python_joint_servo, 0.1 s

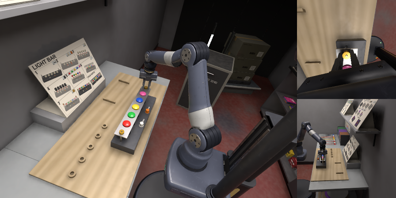R joints 43 42 72 0 67 31, 435 -355 140, 0 0 -100, -97 -26 0, 24. Torso joints 538. Base. Camera 266 552 795, 11 -77 -63, -94 -28 17
arm.servo_j([0.758, 0.728, 1.251, 0.000, 1.166, 0.547])
arm.gripper.move(0.024)
torso.move(0.538)
base.move(0.000, 0.000, 0.000)

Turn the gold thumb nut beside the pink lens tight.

arm.servo_j([0.755, 0.730, 1.249, -0.007, 1.169, 1.033])
arm.gripper.move(0.000)
